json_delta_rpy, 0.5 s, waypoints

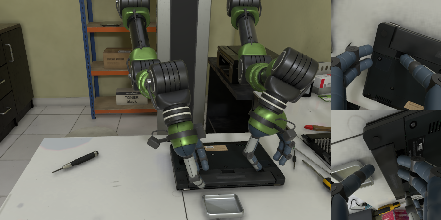R 773 -57 41, -8 37 -92, -98 15 14, 35, tips 0 -27 146, 12 25 146, -12 25 147. L 737 120 46, -4 20 -98, 20 -96 -20, 41, tips 0 30 146, 12 -28 146, -12 -28 146. Camera 1342 -178 455, -91 6 -40, 7 100 1

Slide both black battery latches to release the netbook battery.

{"right": {"position": {"x": 0.7, "y": -7.1, "z": -4.7}, "rotation": {"roll": -0.1, "pitch": 0.0, "yaw": 0.0}, "thumb": {"thumb_x": 0.0, "thumb_y": -0.3, "thumb_z": 0.1}, "index": {"index_x": 0.0, "index_y": 0.5, "index_z": 0.7}, "middle": {"middle_x": 0.0, "middle_y": 0.4, "middle_z": 0.1}}, "left": {"position": {"x": -0.3, "y": 10.4, "z": -3.9}, "rotation": {"roll": 0.5, "pitch": 0.5, "yaw": 0.0}, "thumb": {"thumb_x": 0.0, "thumb_y": -0.3, "thumb_z": 0.3}, "index": {"index_x": 0.0, "index_y": -1.2, "index_z": 0.2}, "middle": {"middle_x": 0.0, "middle_y": -1.2, "middle_z": 0.2}}}
